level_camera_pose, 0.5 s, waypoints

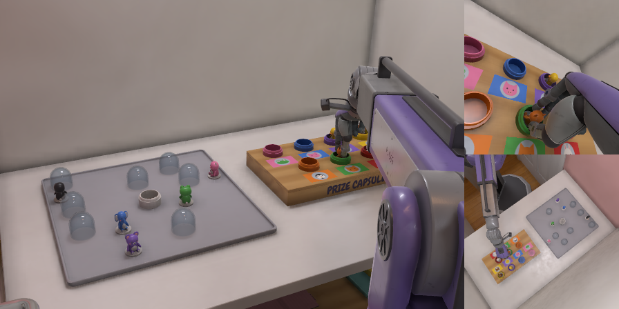R 269 532 1138, 0 100 -1, -1 1 100, 13, tips 15 29 122, 24 58 122, 6 56 123, -8 29 69, -17 31 61. Base. Camera 605, 0 43 90, 100 0 0
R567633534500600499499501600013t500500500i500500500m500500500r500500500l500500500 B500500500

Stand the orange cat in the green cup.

R567633534500600500494500600022t500494500i500506501m500507500r500501500l501500501
